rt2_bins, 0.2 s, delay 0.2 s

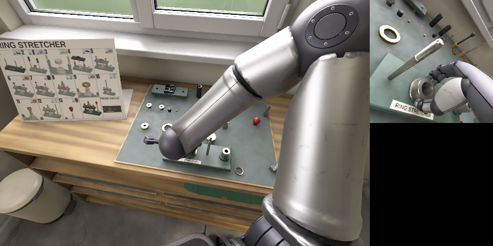R 386 -142 853, 0 0 -100, 63 -77 0, 35, tips 13 14 104, 20 62 105, 5 61 105, -9 35 47. Base. Head -20 51. Camera 122 -27 1349, 59 -21 -78, -34 -94 0

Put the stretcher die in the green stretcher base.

0 128 128 132 128 128 127 90 128 124 128 128 133 128 128 133 128 128 127 130 128 128 128 128 128
